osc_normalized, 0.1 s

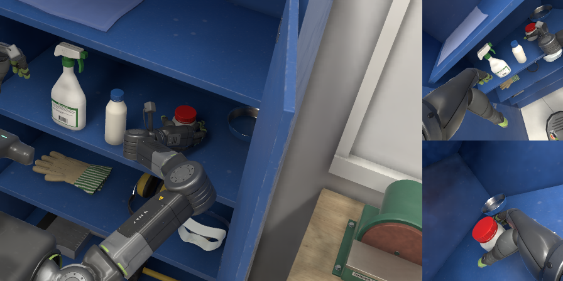R 694 -160 60, 91 26 -32, 28 -96 0, 96, tips 15 -11 123, 21 103 125, 4 106 125, -12 106 122, -28 103 103. L 335 159 281, 0 0 -100, -100 0 0, 96, tips 15 12 123, 21 -106 124, 4 -106 125, -13 -107 122, -28 -104 102. Camera -614 -611 1174, 74 20 -64, 38 -91 15

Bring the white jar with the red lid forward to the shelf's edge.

[0.000, 0.000, 0.000, 0.000, 0.000, 0.000, -1.00, 0.000, 0.000, 0.000, 0.000, 0.000, 0.000, 0.000, 0.000, 0.000, 0.000, 0.000, 0.000, 0.000, 0.000, 0.000, 0.000, 0.000, 0.000, 0.000, 0.000, 0.000, -1.00, 0.000, 0.000, 0.000, 0.000, 0.000, 0.000, 0.000, 0.000, 0.000, 0.000, 0.000, 0.000, 0.000, 0.000, 0.000]
